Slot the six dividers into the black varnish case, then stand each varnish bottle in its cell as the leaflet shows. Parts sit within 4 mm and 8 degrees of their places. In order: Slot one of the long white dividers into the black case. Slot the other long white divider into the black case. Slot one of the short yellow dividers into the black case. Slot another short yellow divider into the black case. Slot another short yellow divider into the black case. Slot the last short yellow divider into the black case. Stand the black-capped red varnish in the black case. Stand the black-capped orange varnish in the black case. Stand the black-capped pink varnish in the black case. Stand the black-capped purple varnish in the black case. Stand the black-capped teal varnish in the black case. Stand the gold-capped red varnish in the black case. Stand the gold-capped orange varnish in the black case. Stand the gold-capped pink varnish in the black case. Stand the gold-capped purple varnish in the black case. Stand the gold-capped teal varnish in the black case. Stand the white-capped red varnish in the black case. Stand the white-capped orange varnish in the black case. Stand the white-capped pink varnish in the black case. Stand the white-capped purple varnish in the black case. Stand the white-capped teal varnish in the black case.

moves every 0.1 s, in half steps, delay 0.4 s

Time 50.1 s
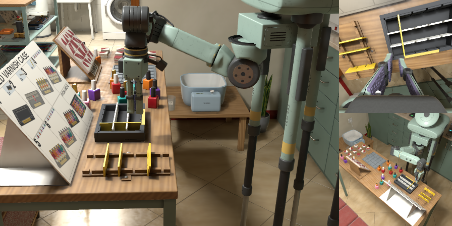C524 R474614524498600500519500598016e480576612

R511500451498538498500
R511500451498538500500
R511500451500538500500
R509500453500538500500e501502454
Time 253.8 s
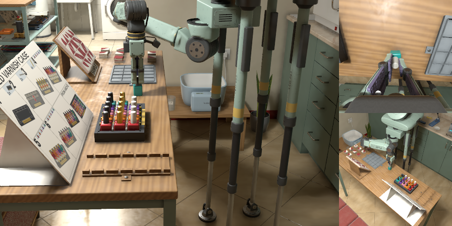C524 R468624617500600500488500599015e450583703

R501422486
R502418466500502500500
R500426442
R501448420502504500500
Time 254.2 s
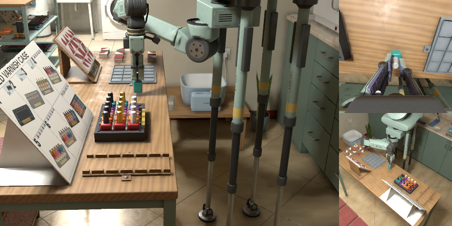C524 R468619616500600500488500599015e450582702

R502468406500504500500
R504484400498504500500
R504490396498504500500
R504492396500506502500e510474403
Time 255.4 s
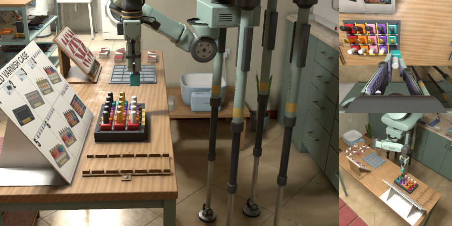C524 R469598569501600501494499600015e454562655

hold
R500502500
hold
hold
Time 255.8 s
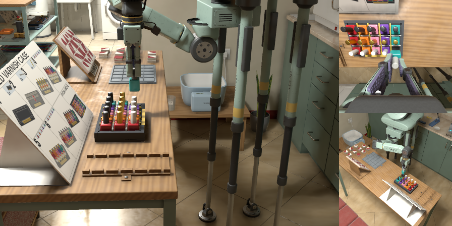C524 R469601568500600500495500600015e454564653

hold
R500514502
R500532502
R500548502
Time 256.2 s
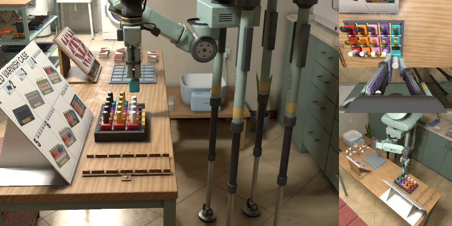C524 R469601568500600500495500600015e453564653

R502554500500498498500
R500544500
R500534500
R498528500
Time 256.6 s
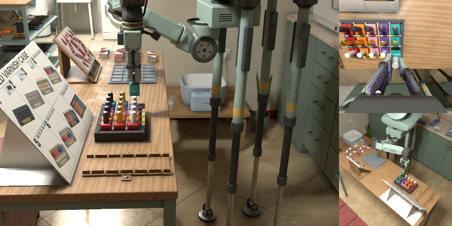C524 R469606568500600500495500600015e453565654

R498530500
R500532500
R502526500
R500514500
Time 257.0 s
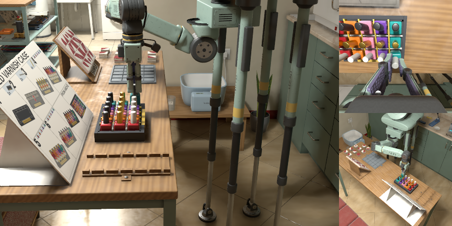C524 R469615568501600500494500600015e450570655

R500504500
hold
hold
R500502500502500500512
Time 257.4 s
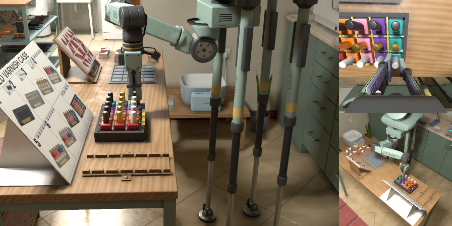C524 R469621568500600500494500600015e449572655

hold
hold
hold
R500490500
R500476500
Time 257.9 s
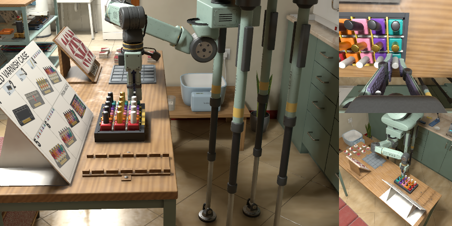C524 R469621568500600500494500600016e449573655

R500454502
R502432504
R509422515
R522422535
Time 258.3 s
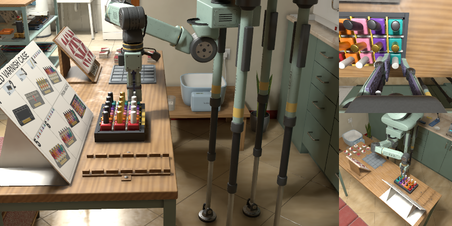C524 R469621568500600501494499600027e449572655

R529434550500500500540e508476536
R533448556500500500540e498498532
R529466550500500500540e496504526
R522476539500500500540e497500522
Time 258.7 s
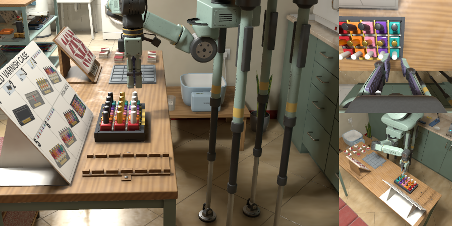C524 R470608569500600500494500600027e451567655

R513486523502500500540
R507496510502500500540
hold
R500500498
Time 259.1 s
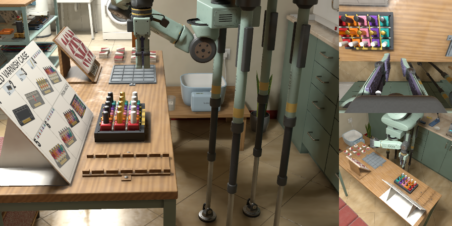C524 R476596580500600499494501600027e452565662

hold
R500500500
hold
hold
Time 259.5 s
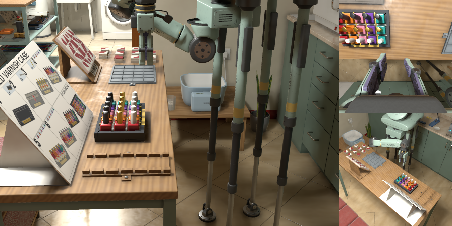C524 R478595583500600500494500600049e452564664

hold
hold
hold
hold
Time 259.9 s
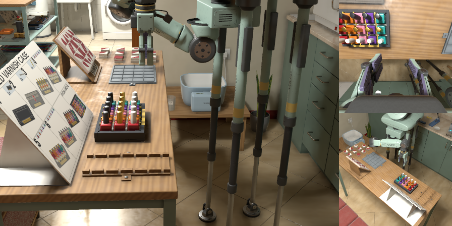C524 R478595583500600500494500600067e452564664

hold
hold
hold
hold
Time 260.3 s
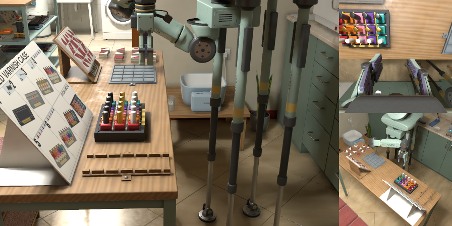C524 R478595583500600500494500600067e452564664

hold
hold
hold
hold
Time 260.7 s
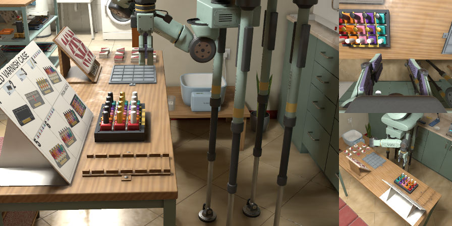C524 R478595583500600500494500600067e452564664

done
